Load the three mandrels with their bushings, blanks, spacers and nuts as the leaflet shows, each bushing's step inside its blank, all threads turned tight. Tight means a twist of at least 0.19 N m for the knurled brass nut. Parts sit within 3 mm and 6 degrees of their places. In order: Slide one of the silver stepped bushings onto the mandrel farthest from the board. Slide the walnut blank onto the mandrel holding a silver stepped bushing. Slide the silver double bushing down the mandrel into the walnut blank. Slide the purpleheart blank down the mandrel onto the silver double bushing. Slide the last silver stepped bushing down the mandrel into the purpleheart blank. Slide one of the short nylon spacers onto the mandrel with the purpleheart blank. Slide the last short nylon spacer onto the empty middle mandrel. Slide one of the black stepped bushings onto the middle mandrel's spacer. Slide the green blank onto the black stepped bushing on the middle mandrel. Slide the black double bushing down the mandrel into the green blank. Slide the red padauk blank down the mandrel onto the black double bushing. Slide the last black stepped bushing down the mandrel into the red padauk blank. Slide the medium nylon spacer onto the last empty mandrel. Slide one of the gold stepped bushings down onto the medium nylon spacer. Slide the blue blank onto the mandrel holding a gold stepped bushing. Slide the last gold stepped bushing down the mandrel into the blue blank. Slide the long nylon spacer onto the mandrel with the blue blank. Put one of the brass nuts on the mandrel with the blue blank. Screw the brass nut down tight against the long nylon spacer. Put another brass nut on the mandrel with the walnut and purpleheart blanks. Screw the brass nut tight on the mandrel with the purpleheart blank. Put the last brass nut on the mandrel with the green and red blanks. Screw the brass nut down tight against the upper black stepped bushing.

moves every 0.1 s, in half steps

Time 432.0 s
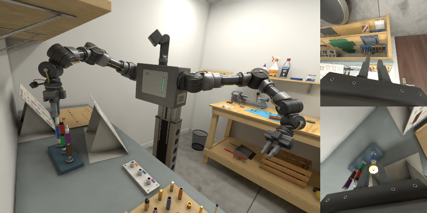C516 R378573419500600500472500596024e395495479 L637595404439574472536493407022e647508474

hold
R498500502
hold
hold
hold
R500500502
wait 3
R500500502500494500510
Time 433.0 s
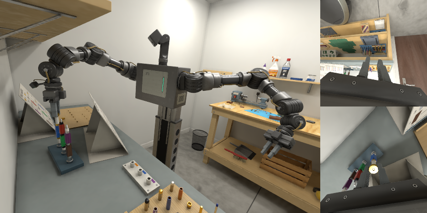C516 R378573419500600500472500596023e395495479 L637595404439574472536493407022e647508474

R498502502500458500508
R498504502500418500500
R500504502500394500500
R500500502500386500500e503484503
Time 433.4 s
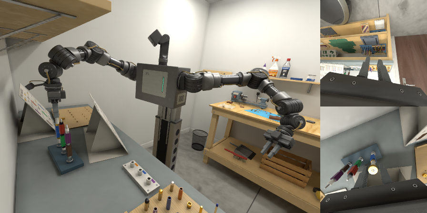C516 R378574419500600500441500581032e396493479 L637595404439574472535493407022e647508474

R500498500500386500500e504492499
R500498500500386500500e500502498
R500500500500386500500
R498500500500386500500e500500500
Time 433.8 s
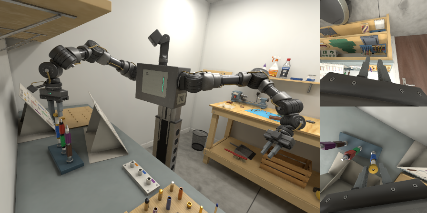C516 R378574419500600500400500507032e396492480 L637595404439574472535493407022e647508474

R500498500500386500500e502498498
R500498500500386500500e500502500
R500498500500386500500e500500500
R500498500500386500500e500500500
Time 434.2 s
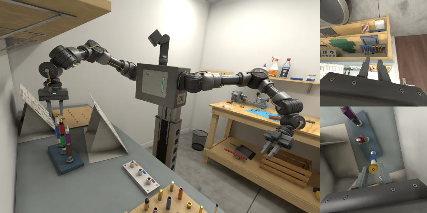C516 R378574419500600500424500435032e396492479 L637595404439574472536493407022e647508474

R500498500500386500500
R498500502500400500485
R500500502500472500500
R500500500500552500500
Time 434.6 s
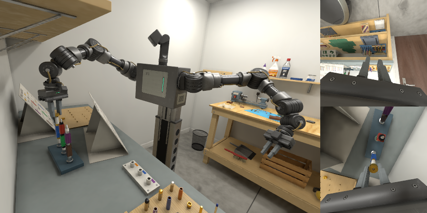C516 R378574419500600500472500404024e397490480 L637595404439574472536493407022e647508474

R502500502500602500500
R502500500500616500500
R500500500500616500492
R500500500500616500500e497520495
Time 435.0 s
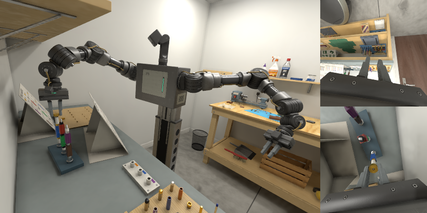C516 R378574419500600500422500438024e396494479 L637595404439574472536493407022e647508474

R500500500500616500500e498508500
R500500500500614500500e500498502
R498500500500614500500
R498500500500614500500e500500502
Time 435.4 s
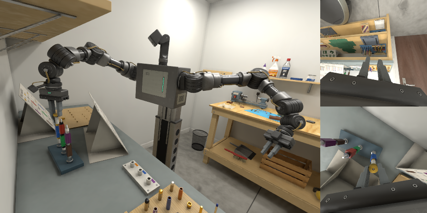C516 R378574419500600501402500520024e396495478 L637595404439574472536493407022e647508474

R498500500500614500500
R496500499500614500500e499496504
R496500499500614500500e499496504
R496502501500608502500e497494505
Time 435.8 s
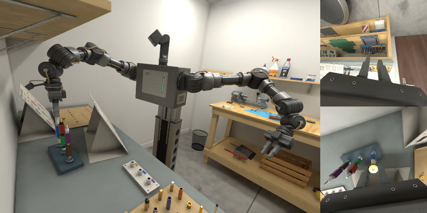C516 R379574419500600501443500582024e396495478 L637595404439574472536493407022e647508474

R496500501500572502500
R496500501500532500500
hold
hold
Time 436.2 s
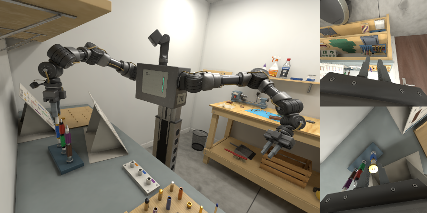C516 R379574419501600500473500596024e396495478 L637595404439574472536493407022e647508474

R498500502
hold
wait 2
R496500501500456502510
R495500503500414502508
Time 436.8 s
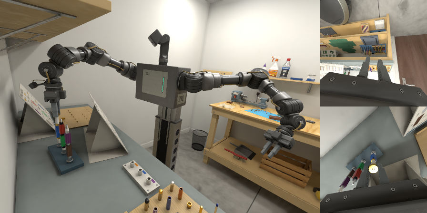C516 R378574419500600500457500590031e396495479 L637595404439574472536493407022e647508474

R493500503500388500500
R498500502500384500500e503484503
R500500500500384500500e502494500
R502500500500386500500e498500502
